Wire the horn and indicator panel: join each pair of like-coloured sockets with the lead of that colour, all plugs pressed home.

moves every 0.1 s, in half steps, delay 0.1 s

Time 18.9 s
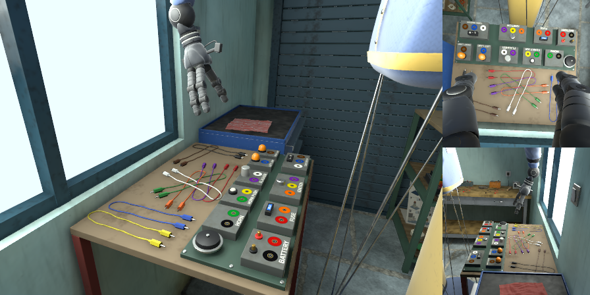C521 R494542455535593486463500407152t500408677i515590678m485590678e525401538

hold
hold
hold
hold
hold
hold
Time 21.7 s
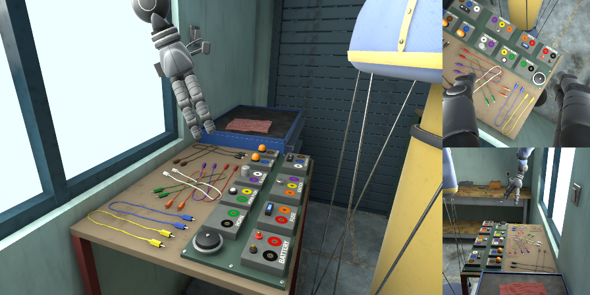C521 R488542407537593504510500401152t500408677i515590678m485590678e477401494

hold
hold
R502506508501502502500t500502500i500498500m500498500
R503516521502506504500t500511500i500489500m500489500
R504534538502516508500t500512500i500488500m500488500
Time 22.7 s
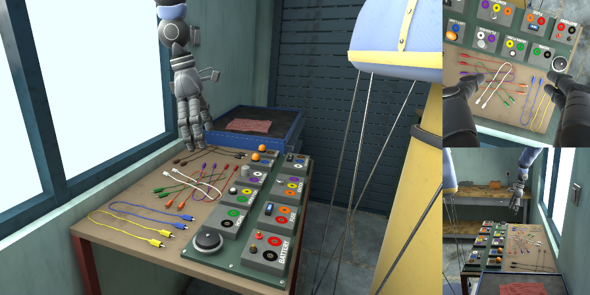C521 R488560426523597498479503402121t500426677i515569678m485569678e480411513

R502576567506540522500t500507500i500488500m500488500e526566570
R500576562507538521500t500508500i500488500m500488500
R503582558507534519500t500508500i500488500m500488500
R502584552505528515500t500509500i500488496m500488496
R501580541503518512500t500509500i500488491m500488491e524578542
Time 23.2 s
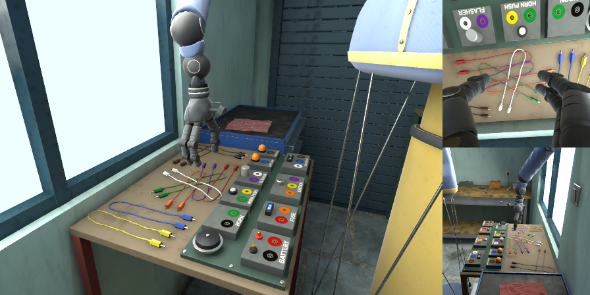C521 R487585445503600499443501418087t500439677i515548677m485548677e487434533

R502566528502508508500t500510500i500487484m500487484e531590543
R502542514502504504500t500510500i500488486m500488486e526572532
R502518504t500511494i500490492m500490492e516540521
R503504497t500512488i500490497m500490497e508520507
R502500495t500512484i500488499m500488499e504510505
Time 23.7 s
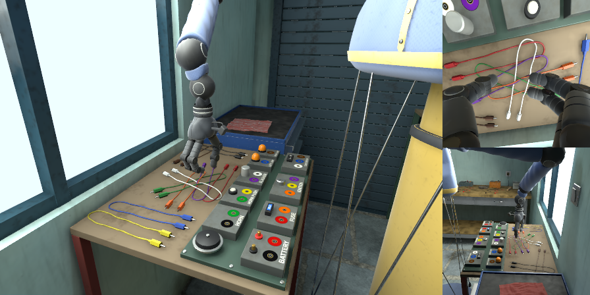C521 R487596449500600500440500420050t500456671i515529661m485529661e492449540

R501498497t500512488i500494500m500494500e503500505
Rt500509493i500495500m500495500
R502498499t500507498i500497500m500497500
Rt500506500
Rt500505500
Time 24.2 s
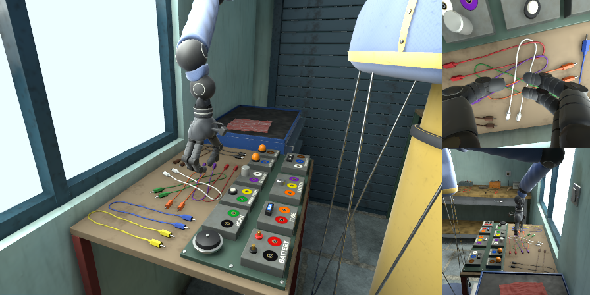C521 R487596449500600500440500420027t500471659i515520660m485520660e492449540

Rt500507500
Rt500506500
Rt500501500i500499500m500499500
Rt500503497i500496498m500496498
R501498497t500501499i500499499m500499499
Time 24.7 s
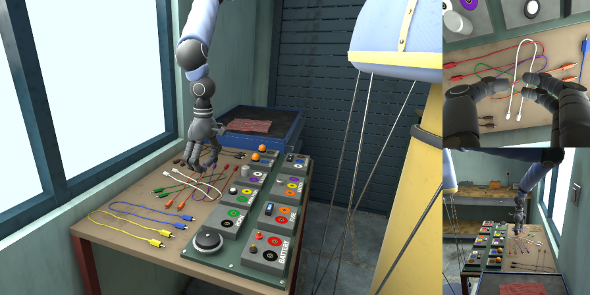C521 R487596449500600500440500420019t500477658i515519660m485519660e492449540

Rt500505498i500497499m500497499
Rt500501501i500502501m500502501
hold
hold
R506488495t500499501
R513486490
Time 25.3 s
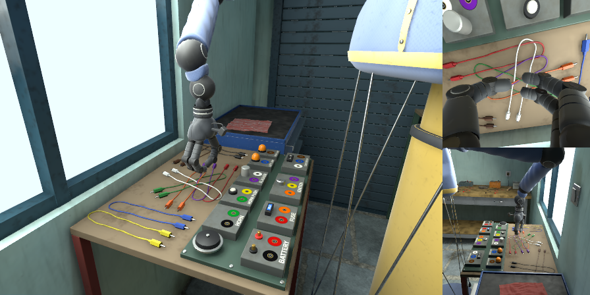C521 R487596449500600500440500420017t500480658i515519660m485519660e492449539

R527506481500504500500
R538530473500506500500
R540546473501506502500
R532552479501504502500e495544476
R519536489500502500500e499526487
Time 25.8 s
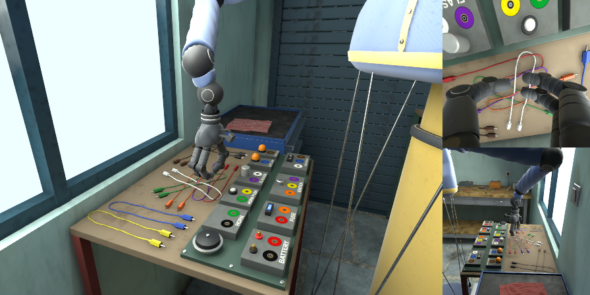C521 R495603443500600500437500423018t500479659i515519660m485519660e490458533

R507516497
R504504498
R504500498
hold
hold
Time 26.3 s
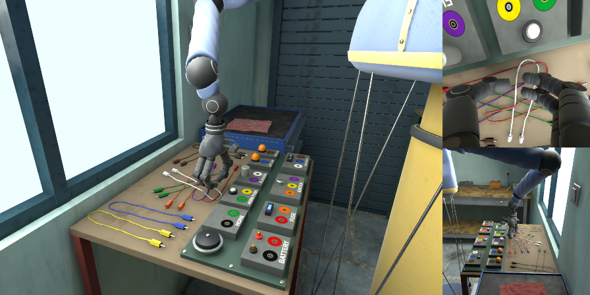C521 R496607443500600500436500423018t500479659i515519660m485519660e490459533

hold
R501510497
R501522497500502500500
R502524499
R502518499
R502516499
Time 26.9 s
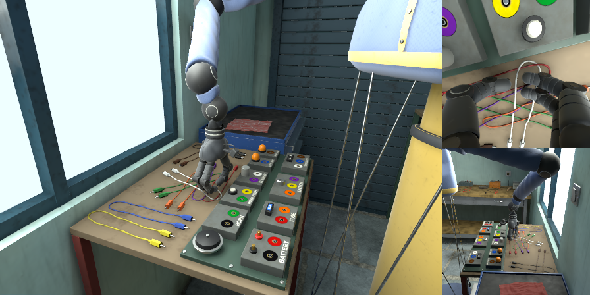C521 R496612443500600500435500424018t500479659i515519660m485519660e491463532

R501512497
hold
Rm500501502
R504502500
Rm500502503
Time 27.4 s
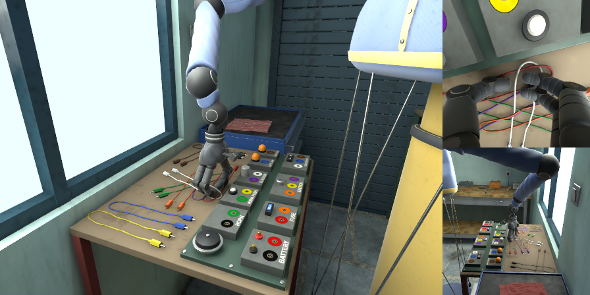C521 R496614442499600500436500423017t500479659i515519660m485518658e491464532

Rt500504500i500496500m500498502
Rt500505500i500495500m500497502
Rt500505500m500500502
Rt500504500i500495500m500502501
Rt500503500i500495500
Rt500503500i500495500
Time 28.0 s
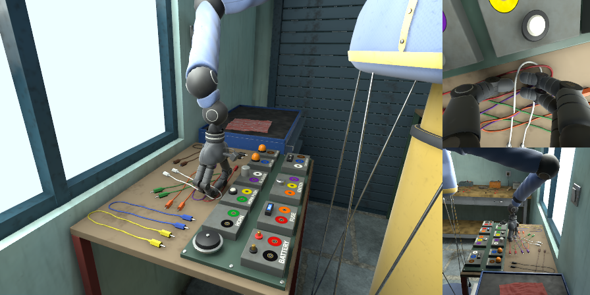C521 R496613442499600500436499423008t500485659i515513660m485518658e491464532

Rt500504500i500495500
Rt500504500i500495500m500502502
Rt500504500i500495500
Rt500504500i500495500
Rt500505499i500494499
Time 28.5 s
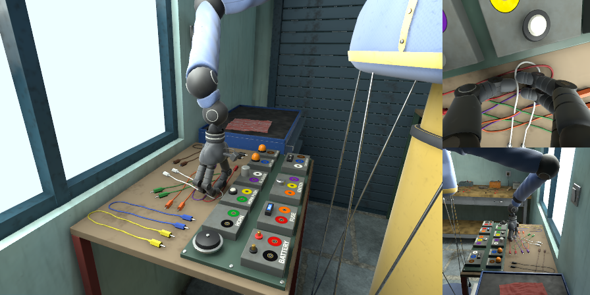C521 R496614443499600500436499423002t500489660i515508661m485519658e491464532

Rt500505499i500495499
Rt500504497i500495497m500499501
Rt500513490i500488492m500492497
Rt500520484i500482488m500485494
Rt500521483i500480487m500484493
Rt500520484m500489495
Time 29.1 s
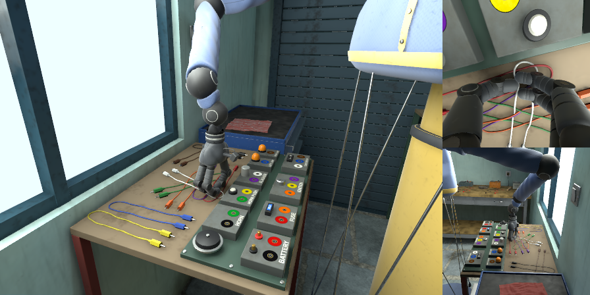C521 R496614443500600500436500423000t500494658i515507660m485511655e491464532

Rt500520485i500479488m500492497
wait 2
Rt500520484i500478487m500492496
hold
R501492497
R501486497
R504478498e497482503
